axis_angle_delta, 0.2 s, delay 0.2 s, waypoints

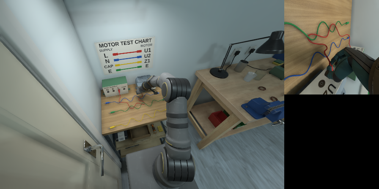R 609 -3 58, 62 -21 -76, -5 95 -30, 0, tips 15 27 91, 16 43 89, 6 37 62. Base. Head -14 48. Camera 14 139 693, 65 -17 -74, -25 -97 0

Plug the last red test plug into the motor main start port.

position: 0.0 -0.2 0.0; rotation: -0.34 -0.33 -0.88 0.3; gripper: 0.0; thumb: 0.0 0.2 -0.1; index: 0.0 -0.2 0.2; middle: 0.0 0.0 0.0
base: 0.0 0.0 0.0
